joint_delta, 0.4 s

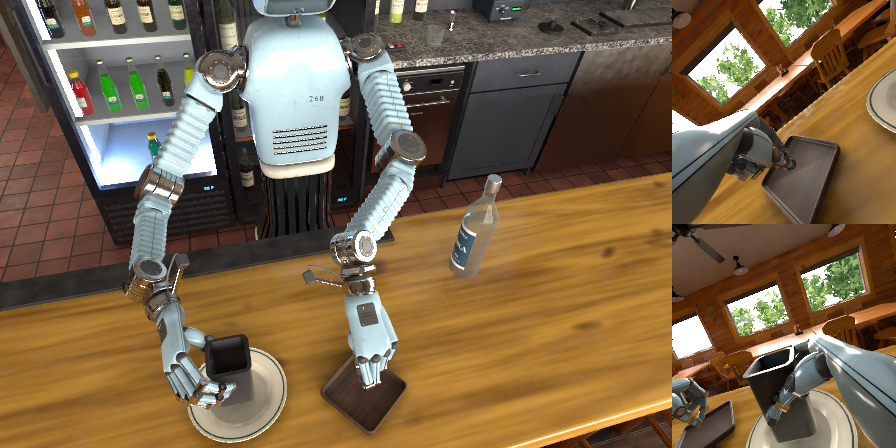R joints 30 39 -6 67 97 -32 2, 689 -253 108, 23 84 -49, 97 -18 16, 72, tips 16 42 128, 24 131 128, 6 131 128, -12 132 122, -28 128 106. L joints 72 16 -59 49 27 -55 57, 734 -9 52, 1 0 -100, -100 1 -1, 0, tips 17 -83 125, 18 -94 127, 6 -71 79, -10 -65 58, -21 -62 51. Torso joints 508. Camera 1117 -194 864, -68 21 -70, 26 96 3

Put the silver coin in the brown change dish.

R499500500500499501498485t500519501i499481499m500490499r500496500l500500500 L498499500497498504502501t503479489i505525488m501501496r500500500l501500500
